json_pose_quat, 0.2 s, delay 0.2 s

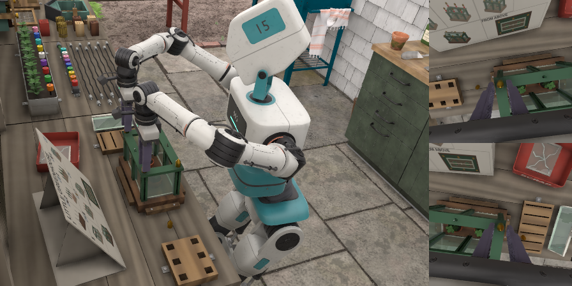R 508 -120 189, 0 0 -100, 16 -99 0, 30. L 470 106 188, 0 0 -100, 16 -99 0, 30. Base. Camera 614 1207 1079, -26 -77 -58, -96 24 11
{"right": {"position": [0.508, -0.120, 0.189], "rotation": [0.000, -0.997, -0.081, -0.002], "gripper": 0.030}, "left": {"position": [0.470, 0.106, 0.188], "rotation": [0.000, -0.997, -0.079, 0.000], "gripper": 0.030}, "base": [0.000, 0.000, 0.000]}

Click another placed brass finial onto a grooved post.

{"right": {"position": [0.507, -0.120, 0.204], "rotation": [0.000, -0.997, -0.081, -0.001], "gripper": 0.000}, "left": {"position": [0.469, 0.106, 0.205], "gripper": 0.000}}
